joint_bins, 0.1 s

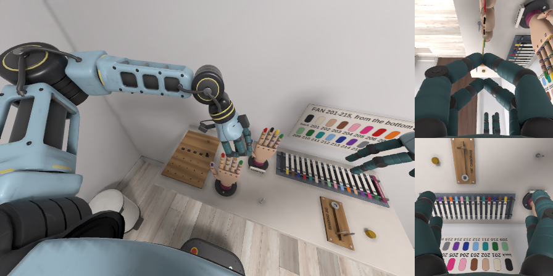R joints 112 72 -92 109 103 -106 -51, 419 -329 316, 0 0 -100, 0 100 0, 112, tips 19 -66 131, 19 66 131, -19 66 131, -19 -66 131. L joints 115 42 -104 118 -62 56 69, 392 5 283, 0 -50 -87, 100 -1 1, 0, tips 18 5 131, 19 -8 131, -19 -6 130, -19 6 130. Torso joints 720. Base. Camera 128 25 618, 63 22 -75, 33 -94 0

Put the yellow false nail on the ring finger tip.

128 128 128 128 128 128 128 255 128 128 128 128 128 128 128 128 128 128 128 128 126 128 127 128 127 128 126 1 128 128 128 128 128 128 128 128 128 128 128 128 128 128 128 128
